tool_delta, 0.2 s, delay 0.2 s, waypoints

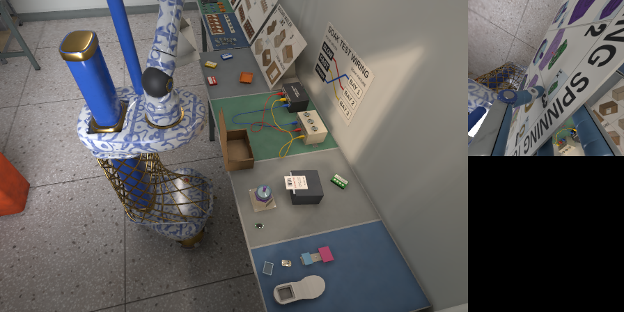R -299 637 1382, -2 100 0, 97 2 23, 0, tips 0 -12 145, 5 1 146, -4 1 146. Base. Camera 1808, 3 80 60, 100 -4 0

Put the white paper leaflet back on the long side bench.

R499557498499500500536t500524484i466483468m534482467 B500500500
